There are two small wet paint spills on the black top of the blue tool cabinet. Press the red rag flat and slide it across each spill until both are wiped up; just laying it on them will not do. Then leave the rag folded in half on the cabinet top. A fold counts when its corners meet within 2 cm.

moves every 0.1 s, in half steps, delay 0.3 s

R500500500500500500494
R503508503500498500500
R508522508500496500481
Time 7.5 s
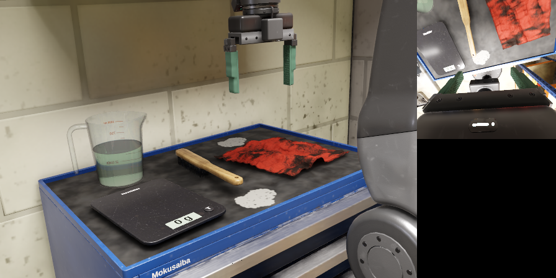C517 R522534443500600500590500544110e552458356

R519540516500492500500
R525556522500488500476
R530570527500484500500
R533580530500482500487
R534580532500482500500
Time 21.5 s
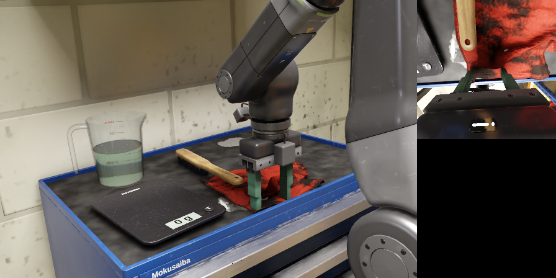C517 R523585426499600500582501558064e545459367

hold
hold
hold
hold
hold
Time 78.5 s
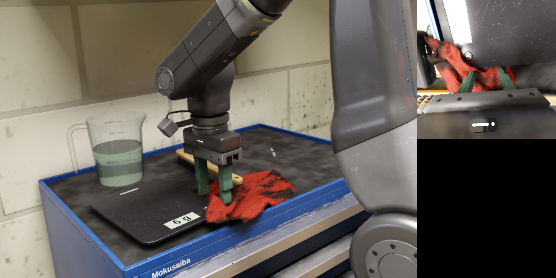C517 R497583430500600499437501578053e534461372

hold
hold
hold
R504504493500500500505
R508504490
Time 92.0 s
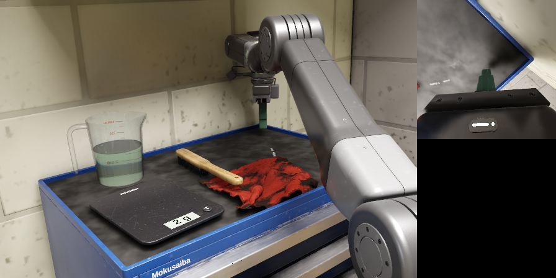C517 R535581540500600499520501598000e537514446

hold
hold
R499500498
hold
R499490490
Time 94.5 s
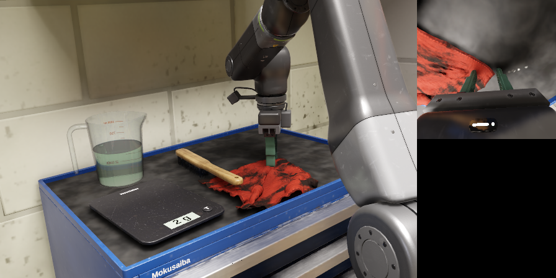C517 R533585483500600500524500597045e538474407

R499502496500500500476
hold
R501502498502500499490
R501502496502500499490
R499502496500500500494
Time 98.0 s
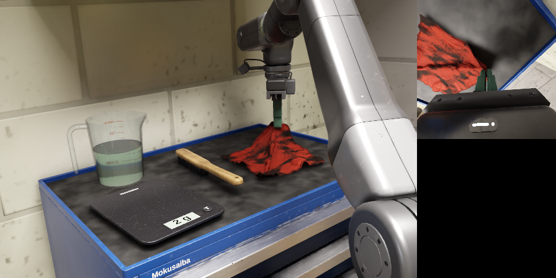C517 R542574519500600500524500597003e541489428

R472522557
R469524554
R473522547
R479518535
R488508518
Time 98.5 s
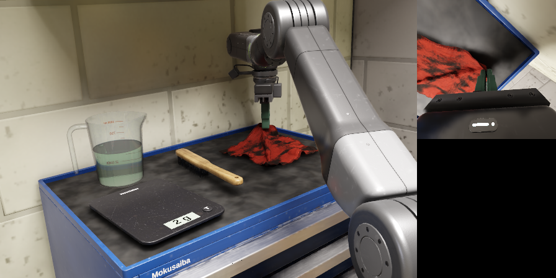C517 R536579536500600500524500597003e537507443

hold
hold
hold
hold
hold
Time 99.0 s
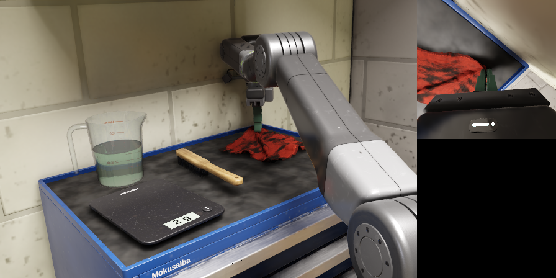C517 R533582543500600500524500597003e535522450

R499498496
hold
hold
R499498496
R499498496500500500527
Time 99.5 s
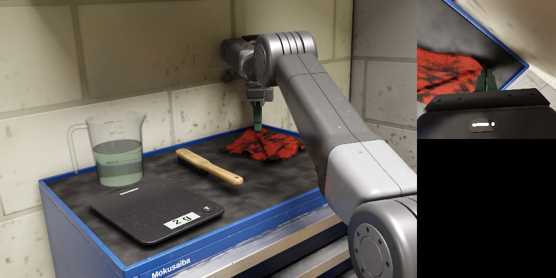C517 R533583543500600500524500597003e535521450

hold
R499500498
R500500500
R500500500
R500502500
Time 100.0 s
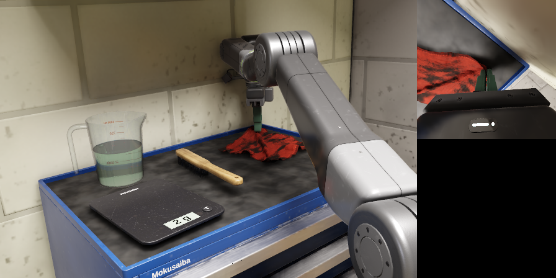C517 R532583543500600500524500597005e535521450

hold
R500488494
R503468487500500500509
R508456469500506500500
R514456444500516500522
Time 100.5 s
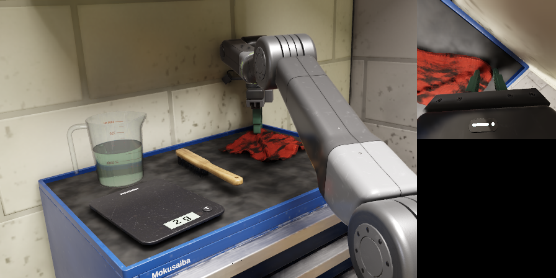C517 R533583543500600500524500597030e535523450

R518468422500526500500
R522486413500532500513
R523496409500534500500
R524498408500536500513
R524498408500536500500
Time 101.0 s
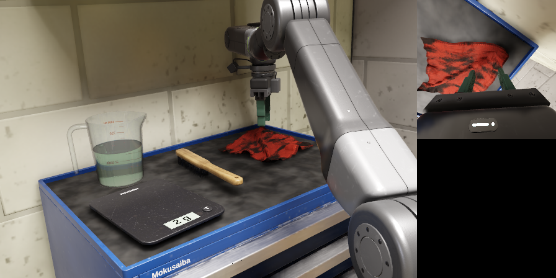C517 R536574530500600500538500592062e537504440

R523498409500534500509
R520508416498530499500
R519522426498526499500
R513536451500518500500
R505542474
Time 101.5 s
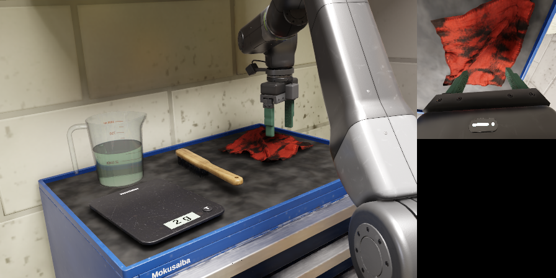C517 R543574506500600501566500575086e542482420

R501540489
R501532496498500501511
R505518488
R513506473500502500520
R520504459500504500500
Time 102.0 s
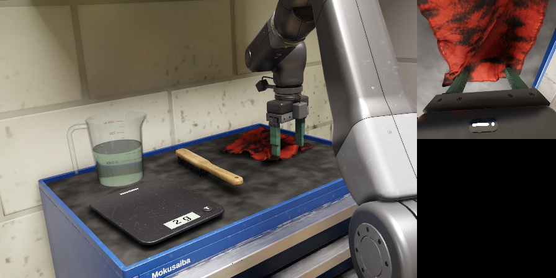C517 R545584497500600500574500567086e543479416

R523504454500506500500
R525504454498506501500
R527504453498504501500
R527504453500504500500
R527504453500504500500
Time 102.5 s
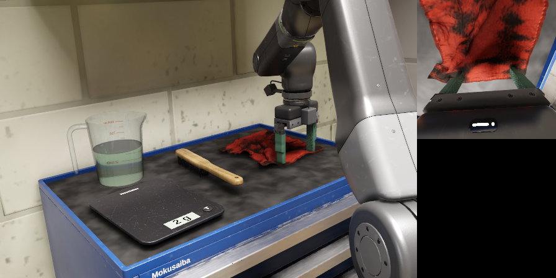C517 R550585489500600500576500565106e545476412

R525504456498504501500
R524504458498504499500
R518504468
hold
hold
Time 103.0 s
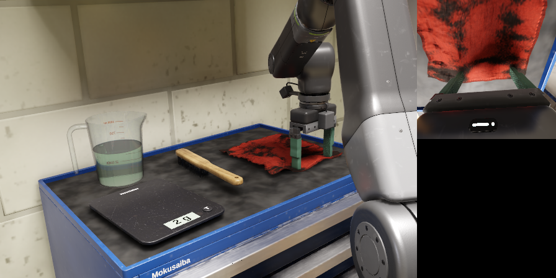C517 R557585478500600500579500562106e548471405

R501504496500500500500
hold
R501504496500500500497
R506490500498504501500
R516474506498508501490
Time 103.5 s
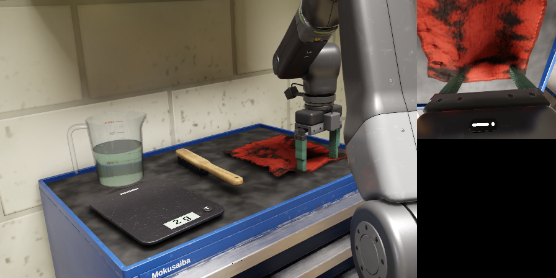C517 R558585475500600500579500561106e549470402

R524468512500518500487
R526474512502528499486
R524484512500534500500
R522492511500536500489
R519498509499536498500
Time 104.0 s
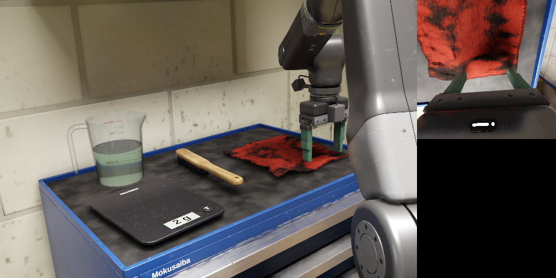C517 R562581477500600500585500552084e550470401

R519498509499536498489
R519498509500536500500
R519498509500536500489
R517498510502536499500
R519500509502536499495
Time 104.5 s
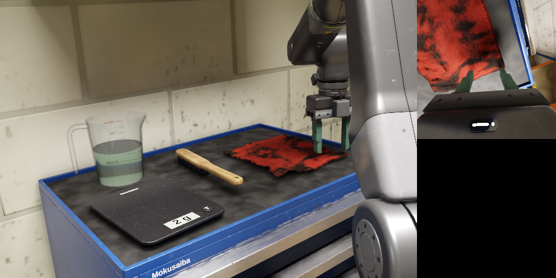C517 R568579480500600499598500520060e553471404

R519508509500532500500
R519522509500524500500
R514528506500514500500
R506526500
R501516498
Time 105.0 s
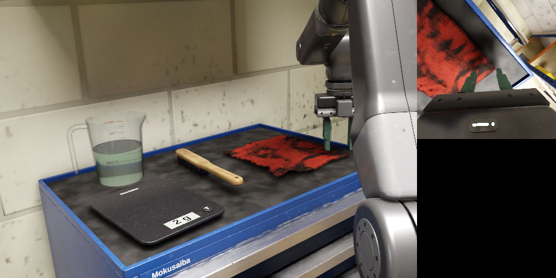C517 R573581484500600500599500488044e555472407

R499506496
hold
hold
hold
hold
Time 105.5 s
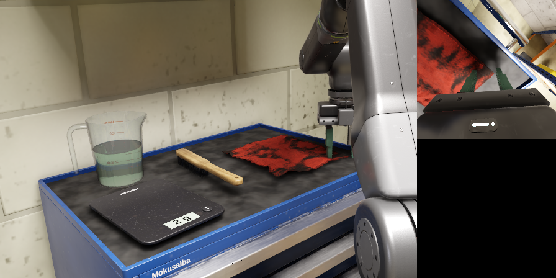C517 R575586485500600500599500484044e556474410

hold
hold
R497502497500500500487
R497502497500500500475
R495502497
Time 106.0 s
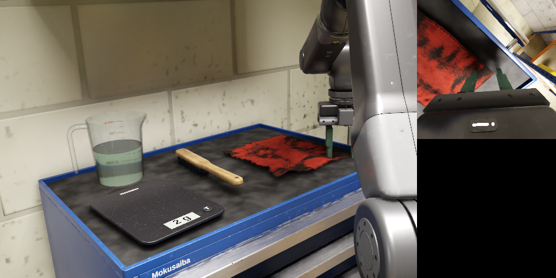C517 R575586485500600500599500484044e556474410

R495502497499500498464
R498502499
R498502499500498500495
hold
R497502497
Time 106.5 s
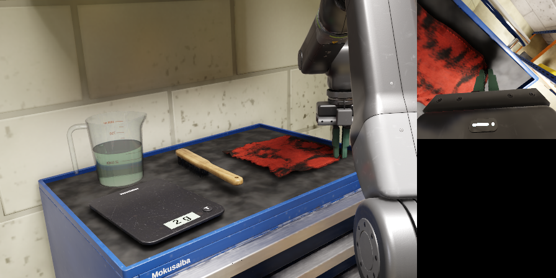C517 R574585485500600500599500484007e556474410

R495502497
hold
R495502497
R493500498
R491490496
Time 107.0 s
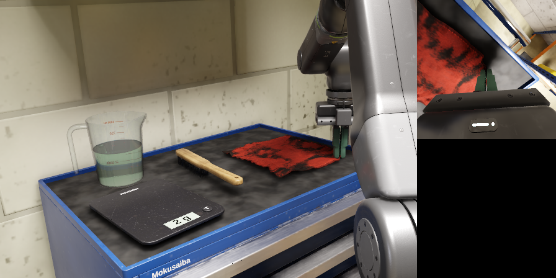C517 R574586485500600500599500484003e555474410

R488478493
R485470492
R487472491
R492482494
hold
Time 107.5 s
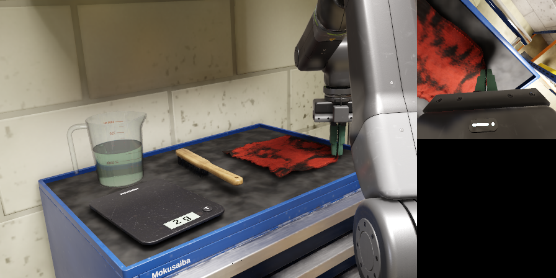C517 R571583484500600500599500484003e555474409

hold
hold
R488490493500486500500
R476482488500470500500
R471478485501464498500
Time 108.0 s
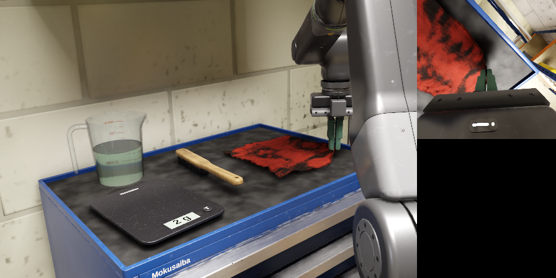C517 R570580484500600500599500484003e554472406

R469478486500462500500
R467478486500462500500
R465478485500464500500
R464480483500464500500
R462482483500462500500
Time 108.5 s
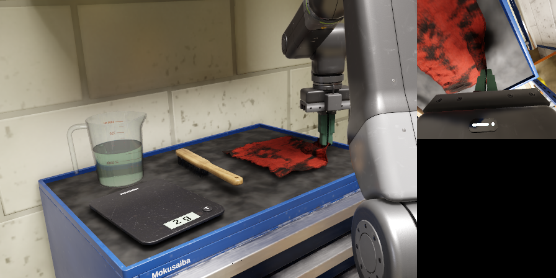C517 R563575481500600500599500513003e552470402

R462486483500464500500
R462492482500464500500
R461496480500462500500
R461500480501462502500
R462504482501464502500
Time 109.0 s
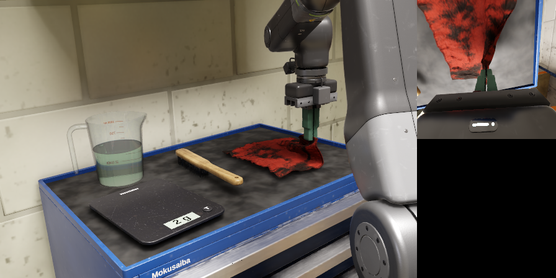C517 R553571477500600500589500546003e548467397

R463508479500464500500
R465510479500464500500
R467514480500464500500
R471518479500464500500
R473520478500464500500
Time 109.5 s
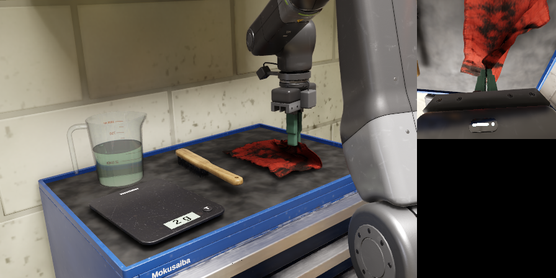C517 R543572472500600500567500574003e545466393

R476522480500462500500
R482524480500462500500
R488526480500464500500
R493524483501468502500
R497514490500480500500
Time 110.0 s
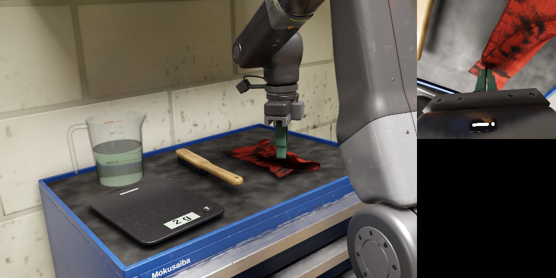C517 R535578467500600500537500593003e542466391

R499504496
R499500498500498500500
hold
hold
R501500496500500500527
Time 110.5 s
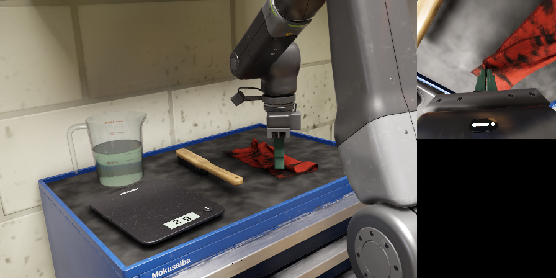C517 R534582464500600500519500598003e541466392

hold
R499502496
R499502496
R499502496
R498502494
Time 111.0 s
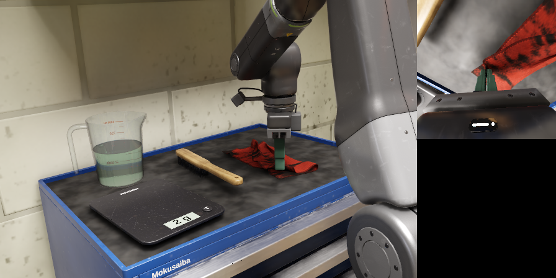C517 R534583464500600500519500598011e541466392

R499502488
R497502480
R496502470
R494502462
R493498458
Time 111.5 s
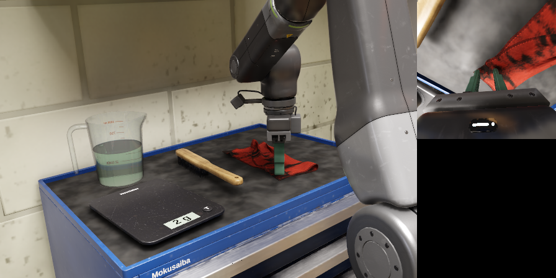C517 R534584462500600500519500598030e541466391

R492492463
R495476481
R499460502500502500500
R498452530500510500500
R495452549500518500504
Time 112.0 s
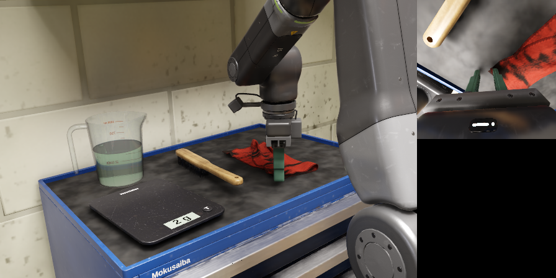C517 R532583453500600500518500598030e541463385

R492470562500526500500
R493490566500534500506
R492500569500536500500
R492500569500536500500
R494500568500534500500
